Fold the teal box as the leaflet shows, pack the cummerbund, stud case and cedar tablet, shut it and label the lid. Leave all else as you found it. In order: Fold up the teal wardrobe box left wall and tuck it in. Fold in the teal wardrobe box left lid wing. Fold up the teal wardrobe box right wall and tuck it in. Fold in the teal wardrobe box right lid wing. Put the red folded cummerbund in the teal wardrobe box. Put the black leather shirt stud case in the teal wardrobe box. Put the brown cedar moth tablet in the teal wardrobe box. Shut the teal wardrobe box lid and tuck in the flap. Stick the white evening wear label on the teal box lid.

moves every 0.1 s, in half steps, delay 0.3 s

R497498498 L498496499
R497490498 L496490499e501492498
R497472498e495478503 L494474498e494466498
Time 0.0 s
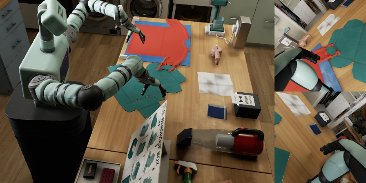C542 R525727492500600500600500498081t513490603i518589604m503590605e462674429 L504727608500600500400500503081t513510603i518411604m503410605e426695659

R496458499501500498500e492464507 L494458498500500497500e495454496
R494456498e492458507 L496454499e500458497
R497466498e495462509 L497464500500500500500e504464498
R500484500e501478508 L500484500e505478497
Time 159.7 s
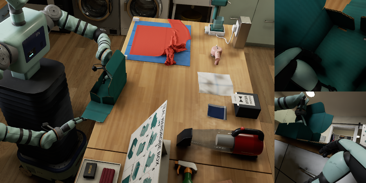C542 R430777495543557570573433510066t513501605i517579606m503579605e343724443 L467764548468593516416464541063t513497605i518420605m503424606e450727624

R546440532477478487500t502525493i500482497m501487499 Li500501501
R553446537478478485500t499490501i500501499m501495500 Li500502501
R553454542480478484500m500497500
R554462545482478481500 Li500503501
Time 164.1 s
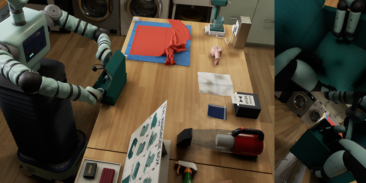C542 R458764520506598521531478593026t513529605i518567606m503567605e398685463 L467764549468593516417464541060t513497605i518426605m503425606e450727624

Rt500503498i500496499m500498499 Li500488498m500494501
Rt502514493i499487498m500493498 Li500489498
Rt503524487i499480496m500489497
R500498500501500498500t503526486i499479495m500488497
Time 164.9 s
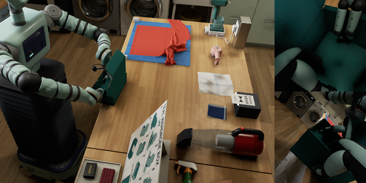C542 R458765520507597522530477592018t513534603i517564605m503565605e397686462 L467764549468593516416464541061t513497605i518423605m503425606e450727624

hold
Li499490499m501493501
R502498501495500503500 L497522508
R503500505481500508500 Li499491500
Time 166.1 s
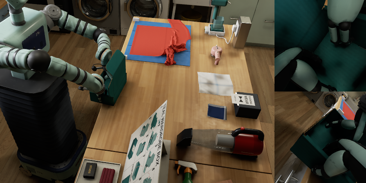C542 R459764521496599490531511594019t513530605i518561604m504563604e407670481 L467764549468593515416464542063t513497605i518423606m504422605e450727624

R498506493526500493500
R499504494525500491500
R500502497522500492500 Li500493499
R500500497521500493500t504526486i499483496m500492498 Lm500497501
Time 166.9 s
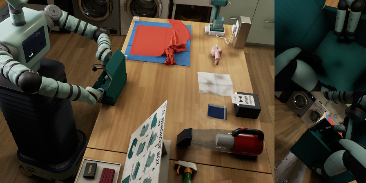C542 R458765520506597522531477592015t513535603i517562605m504563605e397686462 L467764548468593516416464541061t513497605i517424605m504424605e450727624

hold
Lm500498501
hold
R502498507493500502500
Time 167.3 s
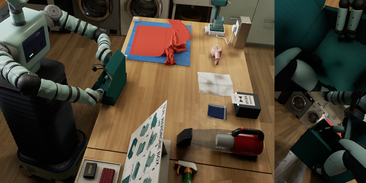C542 R458765519507597523531476592013t513536603i517560605m504561605e397687462 L467764548468593516416464541061t513497605i517424605m504424605e450727624

R504502511481500505500
R504504514473500509500 L495522509m499498501
R504506514469500511500 Li501493500
R504510514471498510500
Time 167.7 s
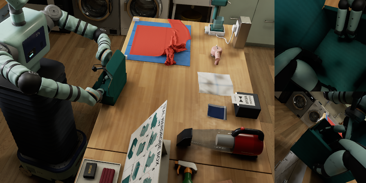C542 R458765520505598517531482593012t513535603i517560605m504561604e399683465 L467764548468593516416464541061t513497605i517424605m504424605e450727624

R504512511475498509500t503525486i500489497m500497499 Li502493500
R504510508489500504500i500487496m500497499
R502510504510500497500
R502510501521500493500t504526486i500489497 Li502494500m500500501
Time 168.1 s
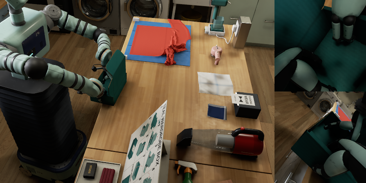C542 R458765520498600497531503595012t513534603i517558604m504559603e405674476 L467764548468593516416464541062t513497605i517424605m503423605e450727624

R500508500523500493500
R502506501526500493500
R500504503526500493500
R500504503521500493500 Li503493500
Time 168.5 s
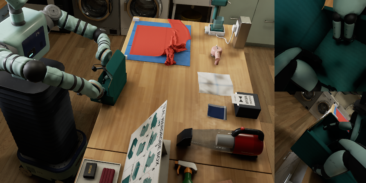C542 R458765520502600509531491595011t513534603i518557603m504559603e402679469 L467764548468593516416464541061t513497605i517424605m503424605e450727624

R502502507t503522488i499488497m500497499
Rt503521489 Li503492499
hold
hold
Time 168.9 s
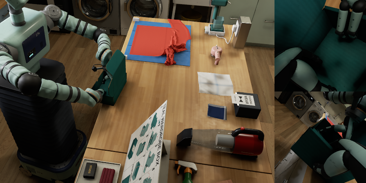C542 R458765519507597523531476592008t513537602i518557604m504558603e397687462 L467764548468593516416464541061t513497605i517425606m504424606e450727624

R502502504 Lm499500501
R500500503
R500500503
R500498500 Li503492499
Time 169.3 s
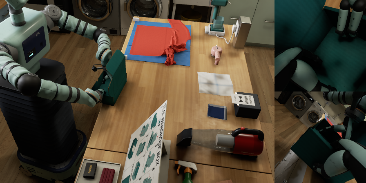C542 R458765519507597523530476592005t513538602i517554604m504557603e397687462 L467764548468593516416464541061t513497605i517425605m504424605e450727624

R500498500t502519490 Lm499499500
R500498500t502521490i500487496m500496500
hold
R500498500i500486495m500495499
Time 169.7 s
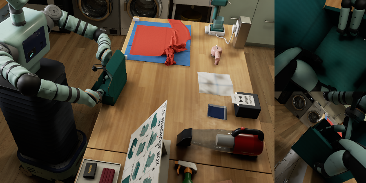C542 R458765519507597523530476592005t513539601i517555604m504557603e397687462 L467764549468593516416464541060t513497605i518424605m504425605e450727624

hold
hold
R500498503486500504500 Li501492500
R502498504473500509500
R502498507469498511500 Lm499498501
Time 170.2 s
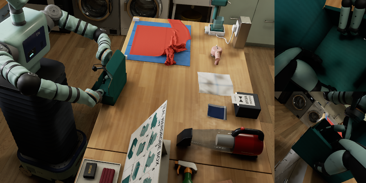C542 R458765519507597522531477592004t513539602i517556604m504557604e397687462 L467764549468593516416464541061t513497605i518424605m503425605e450727624

R502500507466498511500 Li501492499m500498500
R503500505466500511500
R502500504466500511500
R502500504464500513500 Li501493499
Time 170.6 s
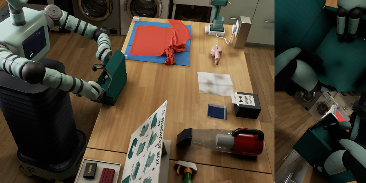C542 R458765519499600499531501595004t513539602i517555604m504556603e403675473 L467764549468593515416464541061t513497605i518424606m503424606e450727624

R502500504464500513500t503523488i500485495m500494498
R502500501467500510500e518478573
R500502500473500509500
R500502497483500505500e508498532 Li500493500
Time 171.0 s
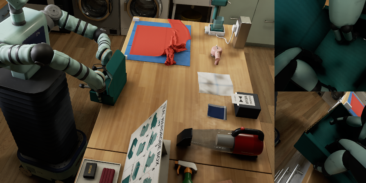C542 R458764519490596474530528591005t513538603i517555603m504556603e409665490 L467764549468593515416464541061t513497605i518424605m503424605e450727624

hold
hold
Li500494500
Rt502519491i499488497m500495499 Lm501499500
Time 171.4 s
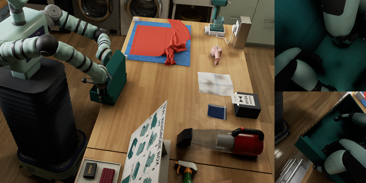C542 R458764519487592463529539587006t513538603i518556604m504557603e411664497 L467764549468593515416464541061t513497605i518424605m503424605e450727624

R500502500499500502500t501506498i500496500m500498500 Li499494499
R500500503506500499500t500499500i500501500m500501500e500508487
R500500503514500496500t500499500m500502500e494514462
R500500503522500492500t500502499i500500499m500501500 Lm500500501
R499496502526500493500t500502499i500501500m500501500
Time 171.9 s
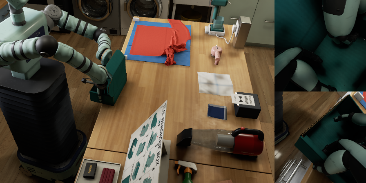C542 R458764520488593466529536589008t513536604i518556604m504557603e411664495 L467764549468593515416464541061t513497605i518424605m504424605e450727624

R498494499526502493500t500500499i500503500m500502500
R501492498525502491500t500490499i500510501m500509501 Li500493500
R500486497525506491500t501477499i500514502m500514502
R497464498522518495500t501477499m500511502
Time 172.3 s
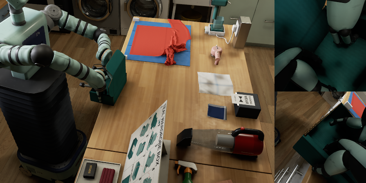C542 R458764520493598484531518593012t512533604i518557603m504559603e407669482 L467764548468593516416464541061t513497605i517425605m503424605e450727624

R497446498516528500500t500487500i500505500m500505501
R494446498512534507500t500496501i500499500m500500501 Li500492499m500499500
R494454498511534511500i500497500m500497500
R494464498510532516500i500496500m500496500
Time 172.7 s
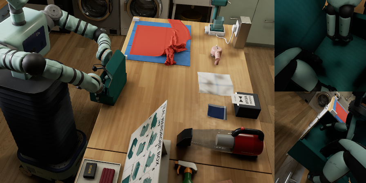C542 R458757520497600500544501590047t513512604i518570605m503572605e401668472 L467764548468593516416464541061t513497605i518425605m503424605e450727624

R494472495512530517500t500501500m500496500
R496478492512530517500
R497484488515530517500
R496490482516530515500
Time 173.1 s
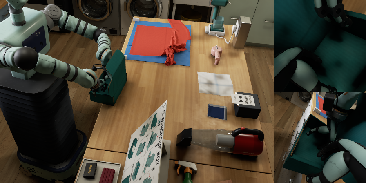C542 R456748520488599511565500576043t513512605i518567605m504568605e396661471 L467764548468593516416464542061t513497605i518424605m503424605e450727624

R496494476516530515500
R494496472519530515500
R494496469520528513500 Lm500500501
R492494468518528512500
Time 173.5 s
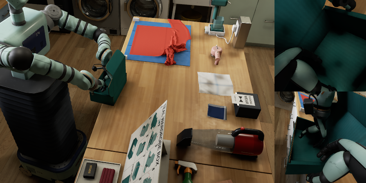C542 R454746516480594526581501559041t513512604i518566605m504567605e393660467 L467764548468593516416464541061t513497605i518424605m503424605e450727624

R492494468518528512500
R494496472520528511500
R497494475520528511500 Li501493500
R507494475523528510500
